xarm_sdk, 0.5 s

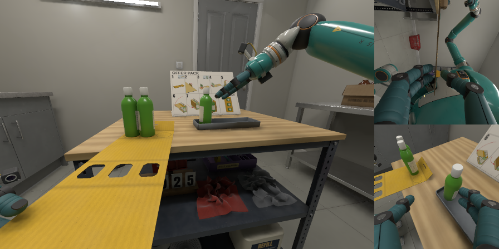R 598 -133 914, 31 72 -62, 92 -40 0, 88, tips 0 -53 146, 12 52 147, -12 52 147. L 302 189 781, -10 -99 -1, -1 -1 100, 14, tips 0 16 145, 12 -15 146, -12 -15 146. Base. Head -2 15. Camera 184 -3 922, 97 -3 -26, -4 -100 0
right.set_servo_cartesian([598.1, -132.6, 913.5, -179.7, -51.6, 66.1])
right.set_gripper_position(593)
right.move_thumb(0.0, -53.2, 145.7)
right.move_index(11.5, 51.7, 146.9)
right.move_middle(-11.5, 52.1, 147.0)
left.set_servo_cartesian([301.5, 189.2, 781.2, 90.5, -0.6, -5.8])
left.set_gripper_position(93)
left.move_thumb(0.0, 16.1, 145.1)
left.move_index(11.5, -14.8, 146.4)
left.move_middle(-11.5, -14.8, 146.4)
base.move(0.0, 0.0, 0.0)
head.move(-2.0, 15.1)

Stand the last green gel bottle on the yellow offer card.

right.set_servo_cartesian([644.5, -148.3, 915.0, -179.9, -51.6, 65.1])
right.set_gripper_position(597)
right.move_thumb(0.0, -54.0, 145.3)
right.move_index(11.5, 52.0, 146.9)
right.move_middle(-11.5, 51.6, 147.0)
left.set_servo_cartesian([301.5, 189.3, 781.1, 90.5, -0.6, -5.8])
left.set_gripper_position(95)
left.move_thumb(0.0, 15.4, 145.1)
left.move_index(11.5, -14.9, 146.4)
left.move_middle(-11.5, -15.2, 146.4)
base.move(0.0, 0.2, 0.0)
head.move(-2.2, 15.1)
